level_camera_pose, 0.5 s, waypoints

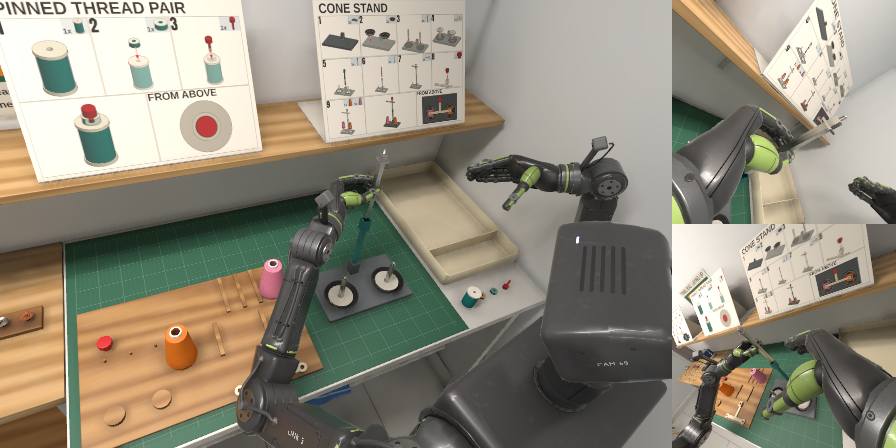R 396 499 657, -83 42 -38, -42 0 91, 96, tips 15 -12 123, 21 106 124, 4 106 125, -13 107 122, -28 104 102. L 160 561 694, 89 -2 45, 45 -1 -89, 6, tips 15 -35 124, 24 -55 126, 6 -57 125, -10 -43 56, -22 -42 51. Base. Camera 1681, 10 70 71, 99 -14 0
R599625414417542462458500591096t500500500i500500500m500500500r500500500l500500500 L540640423589498545545499411006t500500500i500500500m500500500r500500500l500500500 B500500500

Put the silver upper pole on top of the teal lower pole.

L540641424590498544544500410000t503477491i497513495m500511495
